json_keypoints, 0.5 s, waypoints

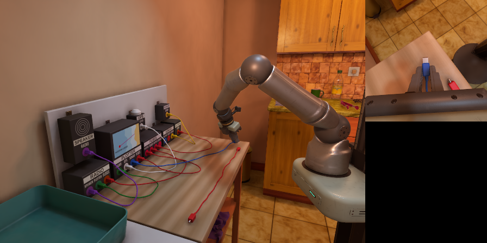R 332 -323 34, -39 -31 -87, -62 79 0, 14. Base. Camera 569 856 454, 3 -96 -26, -100 -3 -1
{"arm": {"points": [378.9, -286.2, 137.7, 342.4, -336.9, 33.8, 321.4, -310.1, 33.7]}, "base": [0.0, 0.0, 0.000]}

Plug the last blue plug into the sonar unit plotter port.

{"arm": {"points": [446.3, -257.3, 225.1, 436.0, -317.1, 121.0, 417.1, -310.4, 121.0]}, "base": [-0.1, 0.0, 0.000]}
